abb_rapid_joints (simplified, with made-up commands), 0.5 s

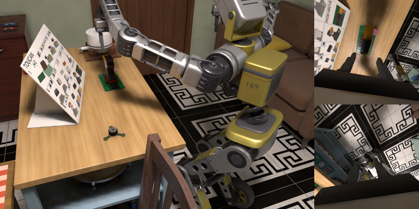R joints 124 77 -83 127 -58 115 -72, 270 -300 1025, 0 0 -100, -76 -65 0, 42. L joints 106 23 -86 54 -84 108 3, 562 195 1013, -1 0 -100, -48 -87 0, 60. Torso joints 299. Base. Camera -323 980 1509, 50 -65 -57, -78 -62 2
T_ROB_R: MoveAbsJ [123.6,77.2,-83.5,127.3,-57.8,115.2,-72.4], v10, fine, tool0;
T_ROB_R: g_MoveTo 41.9;
T_ROB_L: MoveAbsJ [106.5,23.3,-86.0,53.5,-83.8,107.8,2.7], v10, fine, tool0;
T_ROB_L: g_MoveTo 60.3;
Set_torso [298.7];
Set_base [0.0,0.0,0.0];

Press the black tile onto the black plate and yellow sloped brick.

T_ROB_R: MoveAbsJ [123.4,77.4,-83.6,127.5,-58.1,115.0,-72.5], v10, fine, tool0;
T_ROB_L: MoveAbsJ [126.3,30.8,-103.0,69.5,-62.9,106.9,10.0], v300, fine, tool0;
Set_torso [300.5];
